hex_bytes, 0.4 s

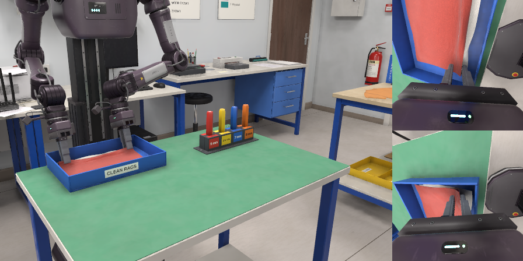R -413 435 1040, 21 94 -27, -58 34 74, 14. L -240 436 1173, 21 94 -27, -57 35 74, 21. Base. Camera 1264, 0 31 95, 100 -1 0

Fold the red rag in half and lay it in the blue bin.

8028017CA800800800CE37FF7FB7C1800800800CF7800800800
